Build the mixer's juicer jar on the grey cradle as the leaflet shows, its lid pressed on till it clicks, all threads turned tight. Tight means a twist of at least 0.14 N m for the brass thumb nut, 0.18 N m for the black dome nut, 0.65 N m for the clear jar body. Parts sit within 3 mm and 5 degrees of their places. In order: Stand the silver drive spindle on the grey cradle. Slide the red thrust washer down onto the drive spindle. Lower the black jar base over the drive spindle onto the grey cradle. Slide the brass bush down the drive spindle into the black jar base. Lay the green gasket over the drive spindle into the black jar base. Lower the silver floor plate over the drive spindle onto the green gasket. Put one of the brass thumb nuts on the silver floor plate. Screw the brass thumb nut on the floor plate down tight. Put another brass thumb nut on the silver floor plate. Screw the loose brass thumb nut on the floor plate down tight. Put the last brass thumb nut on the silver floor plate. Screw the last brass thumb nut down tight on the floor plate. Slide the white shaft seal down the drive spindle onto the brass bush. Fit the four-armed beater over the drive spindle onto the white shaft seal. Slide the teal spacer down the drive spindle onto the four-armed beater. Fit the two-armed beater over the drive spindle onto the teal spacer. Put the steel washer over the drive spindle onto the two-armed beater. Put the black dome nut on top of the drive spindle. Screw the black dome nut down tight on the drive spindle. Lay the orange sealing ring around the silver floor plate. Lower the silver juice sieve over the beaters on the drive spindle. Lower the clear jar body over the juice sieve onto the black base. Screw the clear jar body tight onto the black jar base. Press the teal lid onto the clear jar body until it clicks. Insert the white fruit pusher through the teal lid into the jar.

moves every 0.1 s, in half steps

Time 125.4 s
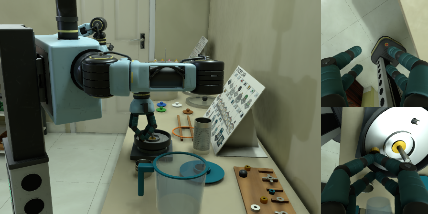C517 R485607509503599486598500520000t518494630i519506630m481507630r481495630e530542457 L432574613500600500584500446042t518529631i519471631m481471631r481529631e362549607

R478506497498660500500i500484492m500485493
R479506502498662502500m500485493
R480506506498662502500i500484493r500515493
R483506511498662502500t500511496
R487506514500662502500i500483492
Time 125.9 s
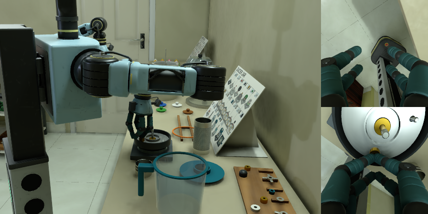C517 R481607511489599492561500421000t518495630i519505630m481507630r481496630e530545453 L432574613500600500584500446042t518529631i519471631m481471631r481529631e362549607

R490506516500664502500
R494506517500664502500t501512495m500485493r500515492e498510479
R498506518500664502500
R504506517499662504500
R509506514499662504500
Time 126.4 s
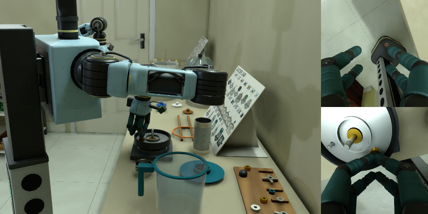C517 R480607515487599506466501406000t518495631i519505631m481507630r481496630e530547449 L432574613500600500584500446042t518529631i519471631m481471631r481529631e362549607

R512508513501662504500
R514508509502654502500
R511508504502614502500e498508502
hold
hold
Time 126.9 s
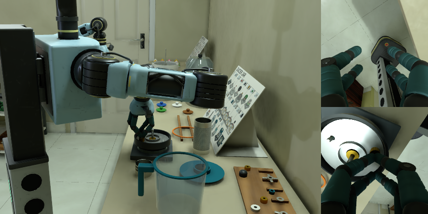C517 R483607518496599514405501468000t518495631i519505631m481507630r481496630e530548448 L432574613500600500584500446042t518529631i519471631m481471631r481529631e362549607

hold
hold
hold
R497500497
R497494497502494502500
R491492494500454502500
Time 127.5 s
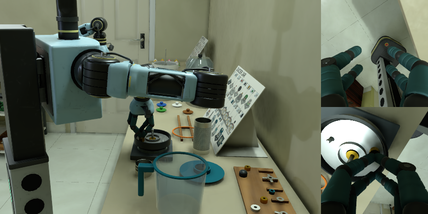C517 R483607518496599514405500469000t519495631i519506631m481507630r481496630e530548448 L432574613500600500584500446042t518529631i519471631m481471631r481529631e362549607

R488494491500406500500
R484496486500368500500i500482491
R485498483500350500500
R488498479500342502500
R490500478500340502500
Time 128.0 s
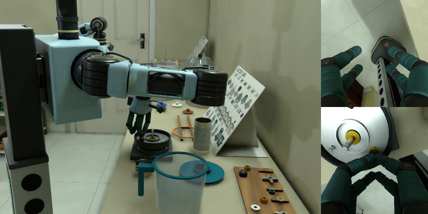C517 R481606515487599506457500410000t519495631i519506631m481507630r481496630e530547448 L432574613500600500584500446042t518529631i519471631m481471631r481529631e362549607

R497500477500340502500e503488517
R501500476500340500500t500508496i500486494m500489495r500511495
R507498477500340500500t500503499i500494498m500497499r500503499
R509500477500340500500
R514500483500340500500t500502498i500494497r500503498
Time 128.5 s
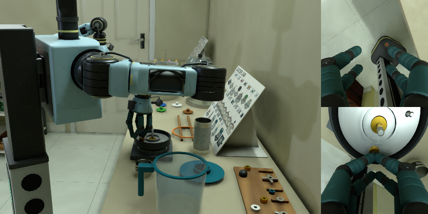C517 R481606510490599489571500430000t519494631i519507632m481508631r481495631e530545453 L432574613500600500584500446042t518529631i519471631m481471631r481529631e362549607

R517500485500340500500t500503498i500494497
R520498492500342500500t500503498i500495497
R522498494500342500500m500497498e498480518
R520500500498342500500
R520502504498348500500t500503499
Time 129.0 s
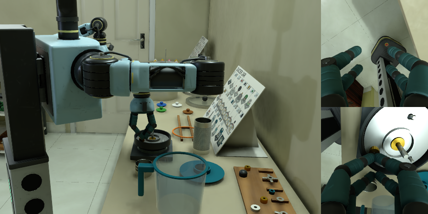C517 R486606509505599486595500533000t519494631i519507631m481508630r481495630e530542457 L432574613500600500584500446042t518529631i519471631m481471631r481529631e362549607

R514506503498390500500
R506512499500446500500t500502499
R497512495500524500500i500496498
R488508491500590500500
R481508492500634500500t500506497i500490495m500491496r500509496
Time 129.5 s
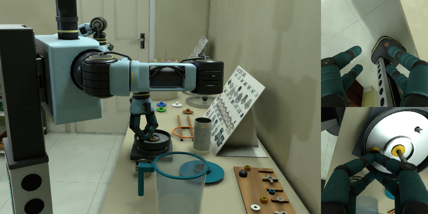C517 R486607509506599487592500540000t518494630i519507630m481508630r481495630e529542457 L432574613500600500584500446042t518529631i519471631m481471631r481529631e362549607

R479506493500652500500t500510495i500484492m500485493r500515492
R478506499500660500500t501511495i500483492m500485493e501516484
R479506504500662500500m500485493
R480506506500662502500
R483506511500662502500
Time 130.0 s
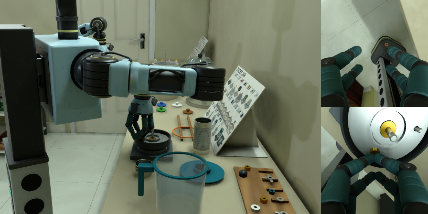C517 R482607510493599489584500446000t518495630i519505630m481507630r481496630e530546454 L432574613500600500584500446042t518529631i519471631m481471631r481529631e362549607

R487506514500662502500t500511496r500515493
R490506516498664502500i500483493m500485493
R494506517500664502500t500512496
R498506518499664504500r500515492e498510481
R504506517501662504500i500483492
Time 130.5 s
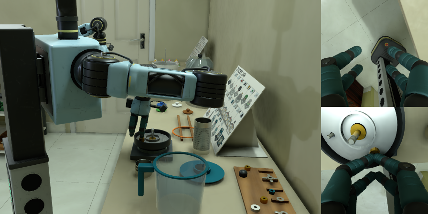C517 R480607514487599502488501401000t518495631i519505631m481507630r481496631e530548449 L432574613500600500584499446042t518529631i519471631m481471631r481529631e362549607

R509508516501662504500
R512508513502662502500
R514506509502654502500t501512494
R511500506502614502500
R504494501502558502500
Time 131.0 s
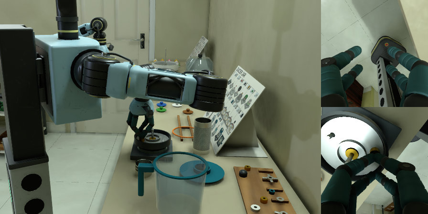C517 R483607517496599514408501461000t518495631i519505631m481507630r481496631e529550447 L432574613500600500584500446042t518529631i519471631m481471631r481529631e362549607

R495494497502482502500
R488494491500418502500i500482491e503486497
R484496486500378502500
R485498485500360502500
R488500481500354500500
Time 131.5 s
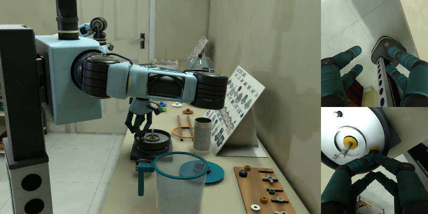C517 R481606516488599508444500417000t519495631i519506631m481507630r481496631e530549447 L432574613500600500584500446042t518529631i519471631m481471631r481529631e362549607

R492500480500350500500
R497500477500350500500
R499498477500350500500t500505497i500491496m500494497r500506497
R505498478500350500500t500503498i500494497m500497498r500503498e502486521
R507500479500350500500i500495497e501484523
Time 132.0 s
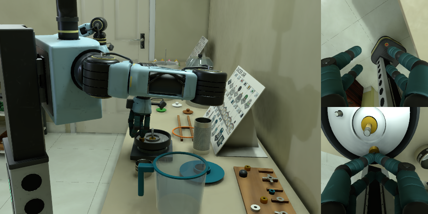C517 R480606512487599494544500410000t519494631i519506631m481508630r481495631e530547451 L432574613500600500584500446042t518529631i519471631m481471631r481529631e362549607

R512500482500350502500t500503498
R515500485500350500500m500496499
R517500487500350500500t500503499
R518500492500352500500i500495498r500503499
R519498496500352500500t500503499
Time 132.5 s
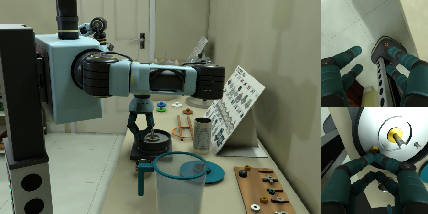C517 R484606509499599485600500493000t519494631i519506631m481508631r481495631e530545455 L432574613500600500584500446042t518529631i519471631m481471631r481529631e362549606

R518500500500358500500
R515506499498396500500m500497498
R506512499498450500500i500496498
R495512497500526500500
R487508495502590500500t500502499e499512494
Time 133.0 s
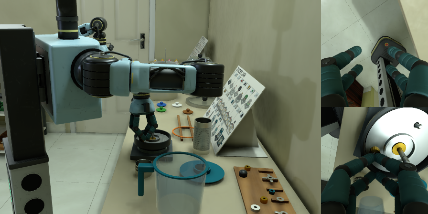C517 R486607509505599486594500535000t518494631i519507631m481508630r481495631e529544457 L432574613500600500584500446042t518529631i519471631m481471631r481529631e362549607

R480508496500634500500t500506497i500490495m500491496r500509495e500516490
R480508500500654500500t501510495i500484492m500485493r500515492e501514484
R479506504498660500500t501511495i500483492m500485493r500515492e502518480
R480506508500662500500m500485493e501516478
R483506511500662502500
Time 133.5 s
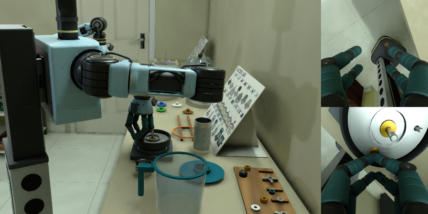C517 R481607510491599489577500437000t518495630i519506630m481507630r481496630e530546454 L432574613500600500584499446042t518529631i519471631m481471631r481529631e362549607

R486506516500662502500i500483492
R490506516500664502500t500511495
R496506520500664502500
R500506518500664502500t500512495i500483492m500485493r500515492
R504506517500662502500
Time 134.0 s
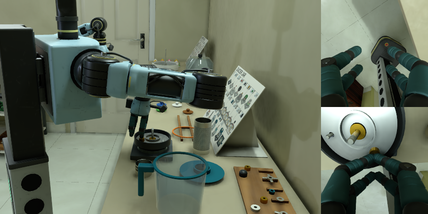C517 R480607515487599504476501403000t518495630i519505630m481507630r481496630e529549449 L432574613500600500584499446042t518529631i519471631m481471631r481529631e362549607

R509506516502662502500
R512506513502654502500t501512495e498512489
R510506508502612502500
R505506503501566504500
hold
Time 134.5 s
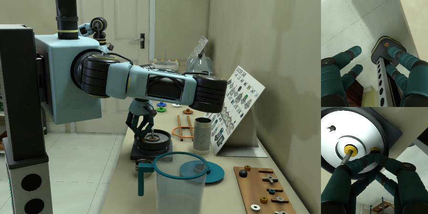C517 R482607517493599512414501450000t518495631i519505631m481507630r481496630e529551447 L432574613500600500584500446042t518529631i519471631m481471631r481529631e362549607

hold
hold
hold
R497500495
R497494495502494500500
R493492492502458500500
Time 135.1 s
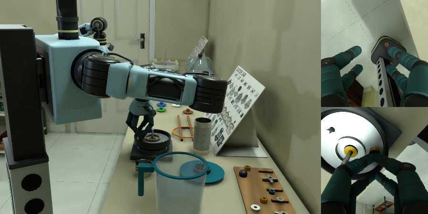C517 R482607517493599513414500450000t518495631i519506631m481507630r481496630e529551447 L432574613500600500584500446042t518529631i519471631m481471631r481529631e362549607

R490494490500416500500
R489496485500384500500
R487498483500368502500i500482491
R492500480500362502500
R494500478500360500500
